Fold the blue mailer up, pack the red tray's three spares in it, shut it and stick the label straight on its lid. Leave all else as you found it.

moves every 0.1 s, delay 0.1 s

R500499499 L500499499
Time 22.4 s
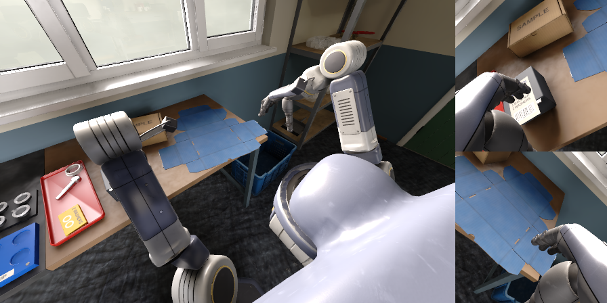C545 R542580367500600500434500575096t515488623i521606624m504606625r487607622l472604602e593587313 L442593322500600500566500425096t515512623i521394624m504394625r487393622l472396602e493596260 E459545

Lm500502500
R500499498 Li498500500m500519499r500511501l500502501
Li496500500m500544485r500542494l502524507
Li495500500m501556462r502564467l506554496
L500500498m502542456r503552448l507562468
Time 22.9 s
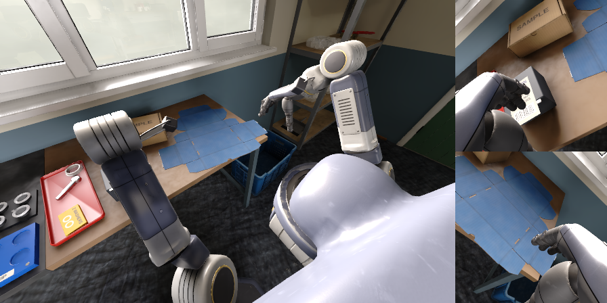C545 R542580367500600500434500575096t515488623i521606624m504606625r487607622l472604602e593587313 L442593322500600500566500425081t515512623i517394624m504437610r488436615l474421609e493596260 E459545

Li498500500m502519468r502525453l504539454
Ll501512464
Lm501502493l500500485
Lm500500495r500499497l501500497
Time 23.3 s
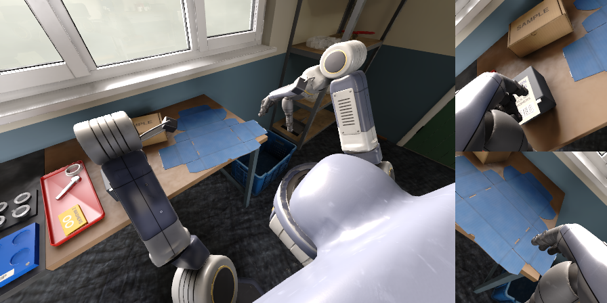C545 R542580367500600500434500575096t515488623i521606624m504606625r487607622l472604602e593587313 L442593322500600500566500425072t515512623i516395624m506457577r490460568l478461563e493596259 E459545

Rm500498500 Lr500500498l501500498
Ri498500500m500481499r500489501l500498501 Lr500500499l501500498
Ri496500500m500456485r500458494l502476507
Ri495500500m502444462r502436467l506446496 Ll500500498
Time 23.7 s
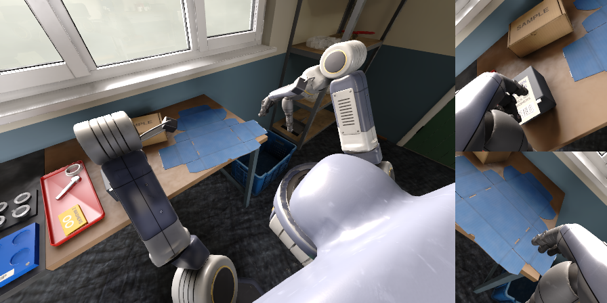C545 R542580367500600500434500575092t515488623i519606624m504585623r487592623l472598605e593587313 L442593322500600500566500425072t515512623i516395624m506456574r490460566l479461561e493596259 E459545

Rm502457456r503448447l507438468
Ri498500500m502481468r502475456l504461454
Rl502488462
Rm500499494
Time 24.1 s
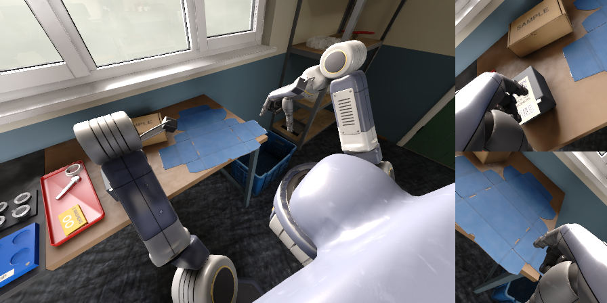C545 R542580367500600500434500575071t515488623i516605624m506544579r490539571l478539565e593587313 L442593322500600500566500425072t515512623i516395624m506456574r490460566l478461560e493596259 E459545

Rm500500495r500501495l501500494
R500496499l500500498 L500496499
R500489499e500491500 L500489499e500490501
R500481498e500483500 L500481498e500482500
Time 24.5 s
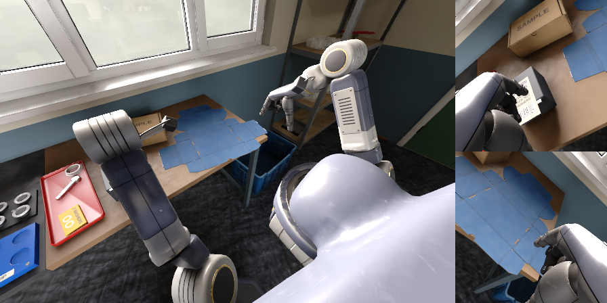C545 R542579367500600500434500575072t515488623i516605624m506544574r490540567l478539560e593588313 L442592322500600500566500425072t515512623i516395624m506456574r490460566l478461560e493596260 E459545

R500477498e500479500 L500477498e500478500
R500479498e500480500 L500480498e500480500
R499484499e500484499 L500485499e500484499
L500493499e499492499
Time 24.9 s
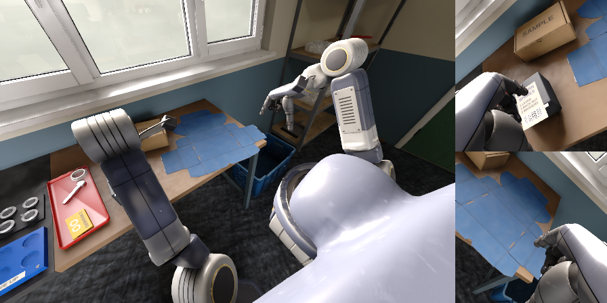C545 R541579367500600500434500575072t515488623i516605624m506544574r490540567l478539560e593588313 L442592322500600500566500425072t515512623i516395624m506456574r490460566l478461560e493596260 E459545

Le500498499
hold
hold
hold
B502495498
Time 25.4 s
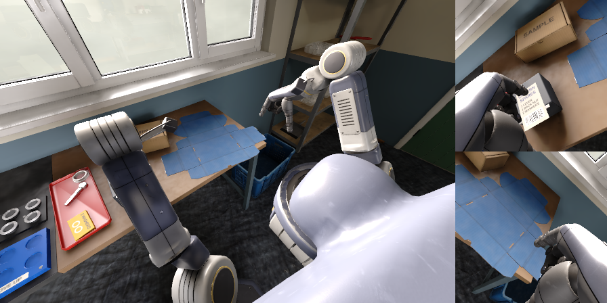C545 R541580367500600500434500575072t515488623i516605624m506544574r490540567l478539560e593587313 L442593321500600500566500425072t515512623i516394624m506456574r490460566l478461560e493596259 E459545

B505486493
B508475489
B511466485
B513458481
